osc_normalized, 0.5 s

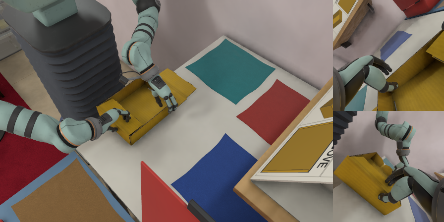R 475 -115 60, 0 37 -93, 2 93 37, 33, tips 13 17 105, 18 62 106, 3 62 106. L 531 36 58, 18 1 -98, -98 -7 -18, 31, tips 12 -18 104, 18 -61 105, 4 -61 105. Base. Camera 915 -334 780, -42 41 -81, 71 71 -1

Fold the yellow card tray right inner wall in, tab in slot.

[0.000, 0.000, 0.000, 0.000, 0.000, 0.000, 0.26, 0.000, 0.000, 0.000, 0.000, 0.000, 0.000, -0.001, 0.003, -0.007, -0.088, -0.014, 0.116, 0.002, 0.105, -0.002, 0.17, 0.000, 0.000, 0.000, 0.000, -0.010, 0.000, 0.000, 0.000, 0.000, 0.000, 0.000, 0.000]
